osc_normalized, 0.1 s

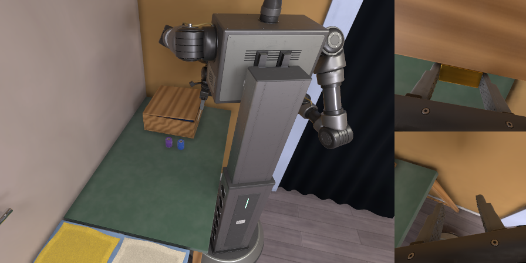R 341 -248 188, 68 13 -72, 20 -98 2, 50. L 421 115 142, 3 8 -100, 94 -35 0, 60. Base. Camera -757 387 969, 74 -16 -65, -16 -99 6

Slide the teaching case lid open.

[0.000, 0.000, 0.000, 0.000, 0.000, 0.000, 0.10, 0.001, 0.002, 0.056, 0.015, -0.003, -0.001, 0.00, 0.000, 0.000, 0.000]
